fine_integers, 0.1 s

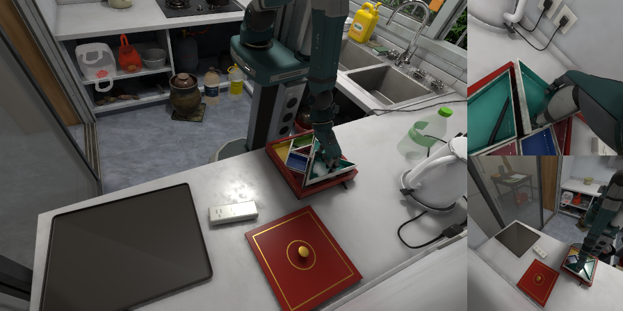R 50 516 846, -4 -4 -100, 6 100 -4, 45, tips 16 6 127, 16 89 126, 6 44 75. Base. Camera 613 839 1494, -33 -57 -76, -89 45 5
4988,51622,84596,-957,-31045,578,4531,1590,590,12716,1552,8854,12628,614,4388,7462,0,0,0

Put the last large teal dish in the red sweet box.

4981,51647,83376,-920,-31013,553,9600,1690,-4310,10416,1637,13626,10400,615,4389,7474,-11,0,0
